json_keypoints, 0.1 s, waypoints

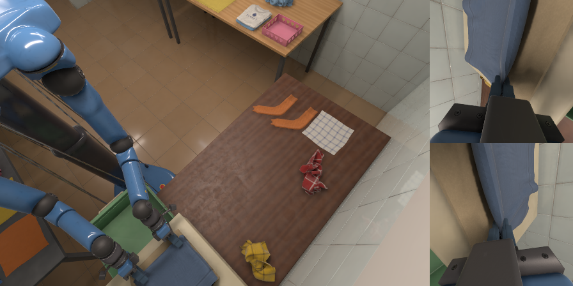R 620 -101 211, 74 1 -67, 67 0 74, 9. L 619 87 210, 74 1 -67, -67 0 -74, 7. Base. Camera 797 254 1232, -36 24 -90, 70 71 -8
{"right": {"points": [531.1, -101.8, 290.8, 610.7, -101.1, 199.8, 630.2, -100.9, 221.6]}, "left": {"points": [530.0, 86.4, 290.9, 609.9, 87.3, 200.3, 628.0, 87.2, 220.4]}, "base": [0.0, 0.0, 0.000]}

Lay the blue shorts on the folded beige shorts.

{"right": {"points": [519.9, -102.3, 288.5, 600.9, -101.5, 199.1, 617.8, -101.5, 218.0]}, "left": {"points": [519.5, 86.1, 289.3, 600.1, 87.1, 199.5, 616.9, 87.0, 218.1]}, "base": [0.0, 0.1, 0.000]}
